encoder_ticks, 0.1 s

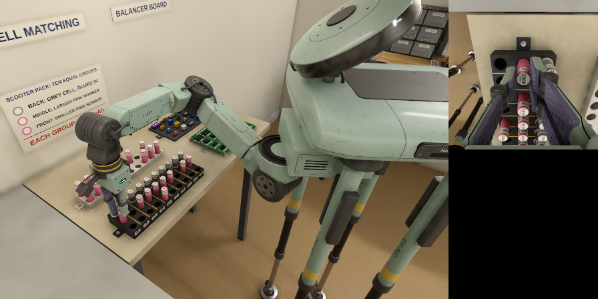R joints 45 113 -74 106 -63 98 8, 654 104 82, 0 0 -100, 85 -53 -1, 16. Torso joints 548. Base. Camera 390 609 668, -1 -80 -60, -100 -2 4
2561,3330,1203,3256,1327,3158,2142,16,548,0,0,2048

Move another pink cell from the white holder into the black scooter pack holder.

2563,3322,1194,3267,1318,3147,2147,11,548,0,0,2048
